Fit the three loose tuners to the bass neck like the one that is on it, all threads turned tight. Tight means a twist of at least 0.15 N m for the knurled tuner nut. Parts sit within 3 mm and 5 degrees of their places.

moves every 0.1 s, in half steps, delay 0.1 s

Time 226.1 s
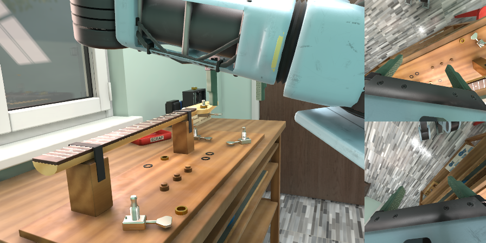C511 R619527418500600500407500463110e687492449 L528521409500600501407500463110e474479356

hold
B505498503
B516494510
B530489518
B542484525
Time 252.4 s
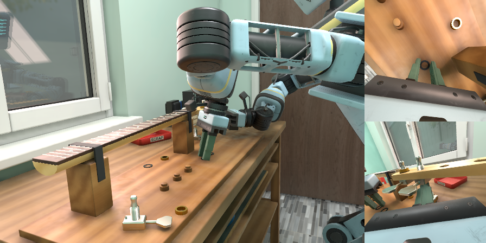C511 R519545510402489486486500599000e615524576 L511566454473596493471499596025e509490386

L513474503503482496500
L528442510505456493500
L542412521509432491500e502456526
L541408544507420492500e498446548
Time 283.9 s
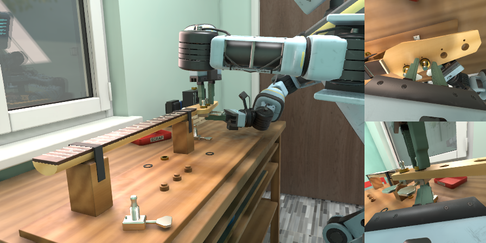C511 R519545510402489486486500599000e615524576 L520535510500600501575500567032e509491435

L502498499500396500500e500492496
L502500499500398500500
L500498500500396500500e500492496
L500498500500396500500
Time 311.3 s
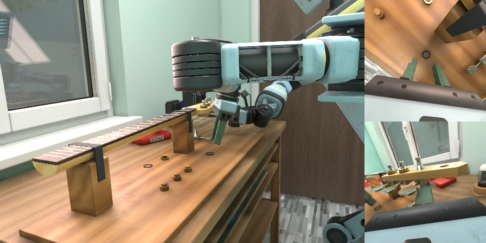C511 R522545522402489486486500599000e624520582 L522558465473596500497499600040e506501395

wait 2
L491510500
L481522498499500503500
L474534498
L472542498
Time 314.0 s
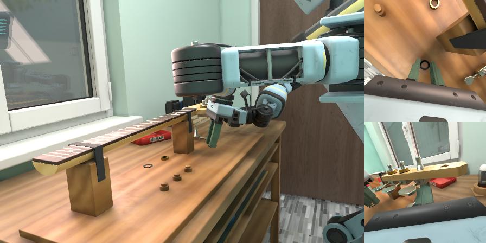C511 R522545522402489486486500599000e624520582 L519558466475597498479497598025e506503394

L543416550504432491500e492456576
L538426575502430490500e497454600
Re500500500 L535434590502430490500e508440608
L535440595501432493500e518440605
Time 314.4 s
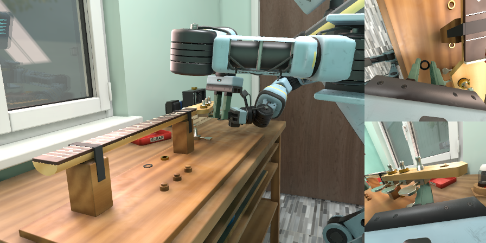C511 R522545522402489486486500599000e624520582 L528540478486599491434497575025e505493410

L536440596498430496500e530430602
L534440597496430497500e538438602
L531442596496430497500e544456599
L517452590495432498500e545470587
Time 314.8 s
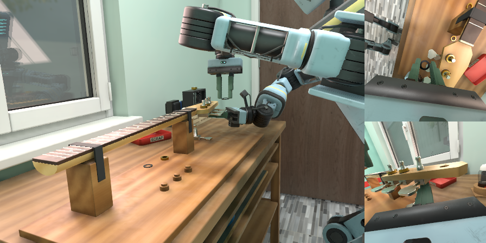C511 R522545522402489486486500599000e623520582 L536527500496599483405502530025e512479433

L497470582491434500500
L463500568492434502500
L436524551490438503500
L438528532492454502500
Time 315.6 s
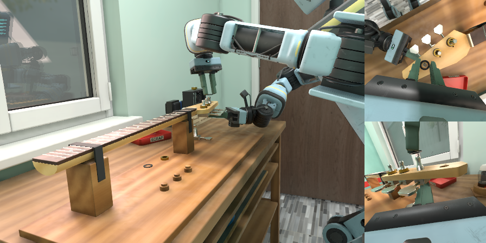C511 R522545522402489486486500599000e623520582 L525527520510596476407500462025e524480457

hold
hold
L500508500505500502500
L498516501510500506500
L499522498514500506500
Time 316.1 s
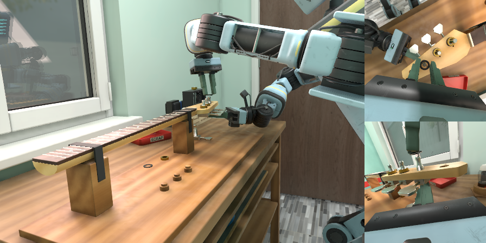C511 R522545522402489486486500599000e623520582 L525528520510597477407500463025e523480456

L501524497516500505500e479500468
L503522496516500505500
L504516498512500505500
L502512499506500504500
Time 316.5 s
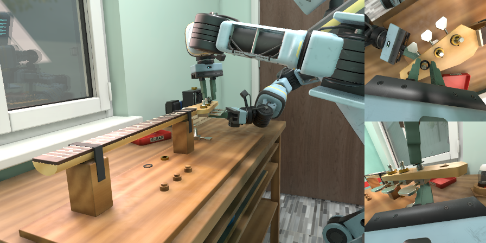C511 R522545522402489486486500599000e624520582 L524533520505599488407500463025e518481450

hold
L500504500
L498504501495500498500
L500504500488500495500
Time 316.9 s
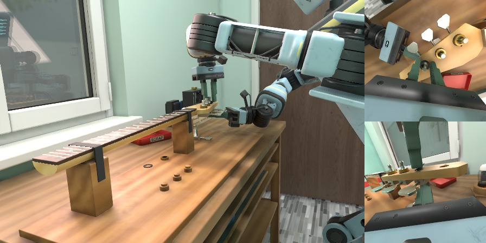C511 R522545522402489486486500599000e623520582 L524534520504600491407500463025e517481448

L500504500483500493500
L500506500481500494500
L502504499484500495500
L502502499492500497500
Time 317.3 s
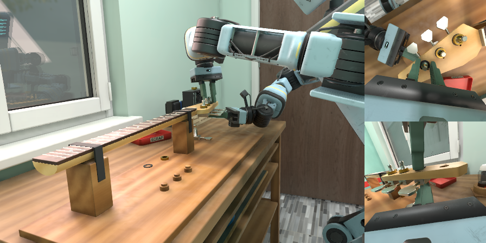C511 R522545522402489486486500599000e623520582 L524535521509597480407500463025e521483455

L502502499497500499500
hold
hold
L502502499500500500511
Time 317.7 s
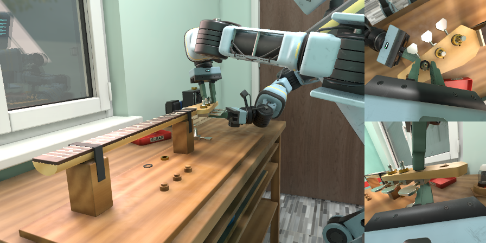C511 R522545522402489486486500599000e623520582 L524535521510596476407500463025e522484457

hold
L499502498
hold
hold
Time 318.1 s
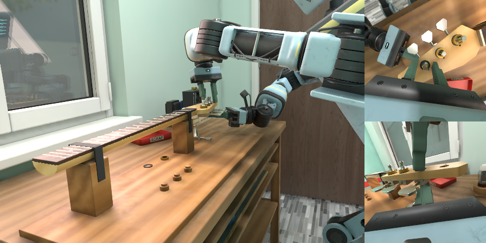C511 R522545522402489486486500599000e623520582 L524535521510596475407500463036e522484457

hold
L501492497500500500504
L500478500
L498452510500498500500
L491434518499494498500
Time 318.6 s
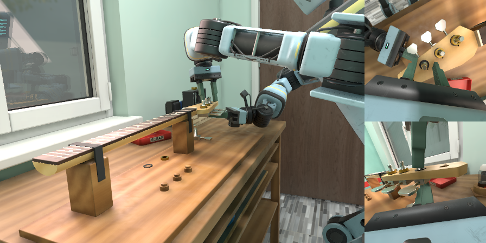C511 R522545522402489486486500599000e623520582 L524533521510596475407500462040e523483457

L475440517497486495500
L459460508496478493500
L445490467495474491500e489500488
L435516425493474490500e451508440
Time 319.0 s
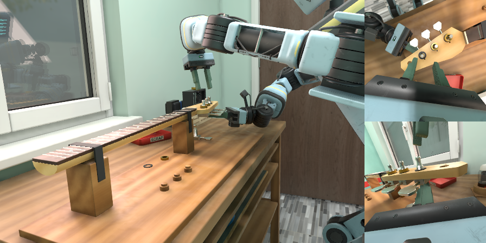C511 R522545522402489486486500599000e623520582 L519521524516595475412503453040e529480464

L426526403493474490500e439508421
L431530405493476490500e451504422
L431528405492474493500
L430528403489474492500
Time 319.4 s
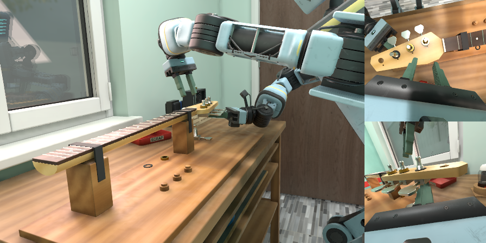C511 R522545522402489486486500599000e624520582 L503526506528592474423506437040e518481449

L429526406489476492500
L431528405489476492500e477522455
L438524413489478492500e488510472
Re499502498 L443522419489480492500e497502490
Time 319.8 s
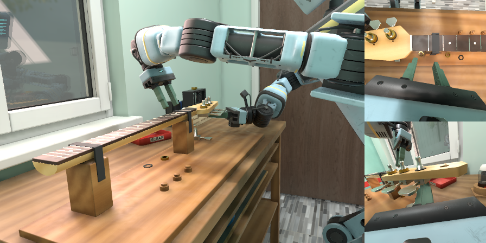C511 R522545522402489486486500599000e624520582 L488533485539588474437505423040e511486436

Re500500500 L452522432490484494500e501502502
Re500502500 L462524443494488496500e501508506
L471522452494490496500e500512509
L476526454494490496500e502514508
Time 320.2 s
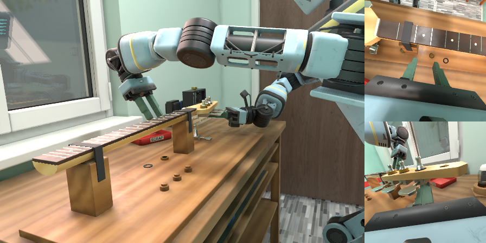C511 R522545522402489486486500599000e624520582 L476538470548584474448503415040e510488436

L499546462495494498500e494502474
L521568471e483504441
L528570476e480516438
L524552485e485520454
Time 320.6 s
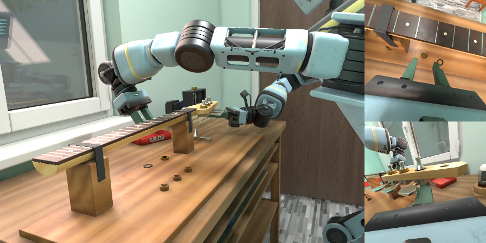C511 R522545522402489486486500599000e624520582 L476549461551582473452501412040e508490431

L516532492e493514472
L507514496500498500500e500506487
Le501502497
hold
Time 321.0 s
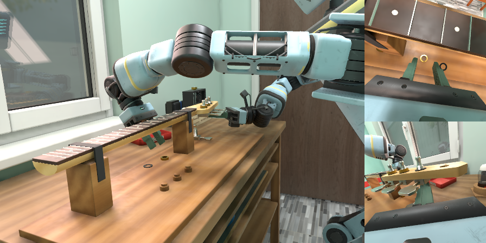C511 R522545522402489486486500599000e624520582 L479557459550582473452501412040e507493424

hold
hold
L502498499
hold
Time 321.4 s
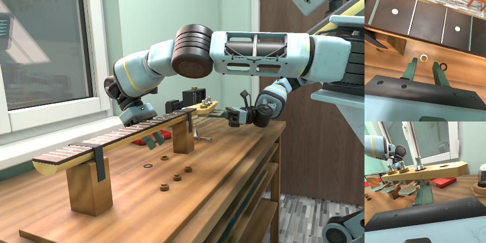C511 R522545522402489486486500599000e624521583 L479557459551582473453501412040e507493424

hold
L510508497
L519518493
L524528490501500502500
L528534488e494514462
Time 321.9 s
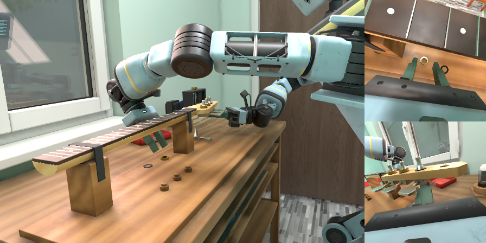C511 R522545522402489486486500599000e623521583 L481560458551582473453501412040e506493422

L520526490
L509516495
L504506500
hold
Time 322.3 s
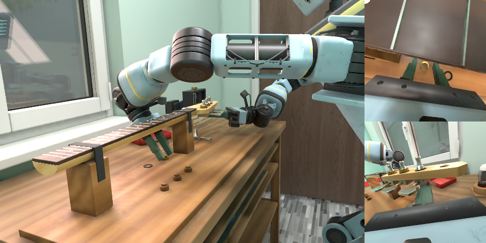C511 R522545522402489486486500599000e624521583 L485565457550582473452501412040e505495417

hold
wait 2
L501498497500500500460
hold
hold
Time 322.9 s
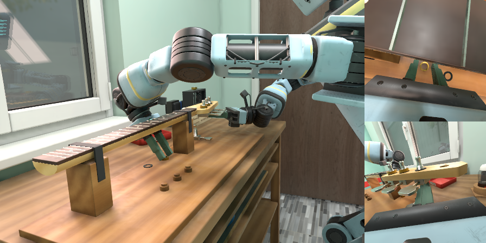C511 R522545522402489486486500599000e624521583 L485565457550582473453501412026e505495416

hold
hold
hold
L496492505500498504500
L485480510502494513500
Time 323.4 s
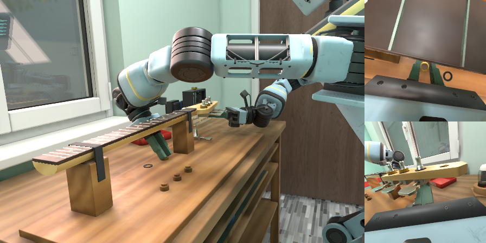C511 R522545522402489486486500599000e624521583 L485565457550582474453500412023e505495416

L458462524507484530500
L432450535510472546500
L416442543514464554500
L418440546517462554500
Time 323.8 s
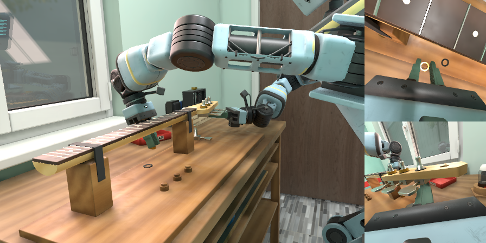C511 R522545522402489486486500599000e624521583 L473556463530594485468495405023e506489415

L441438548517462547500
L477440548515462537500
L528442546508460520500e507472483
L571442547504460507500e507476487
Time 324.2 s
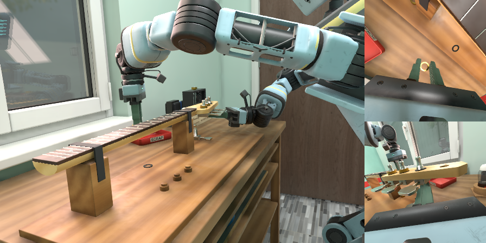C511 R522545522402489486486500599000e624521583 L464543473501600500498500400022e508480411

L591442546501460502500e513462498
L593442545499460498500e513466507
L593442547501460497500e509476513
L593442545499460498500
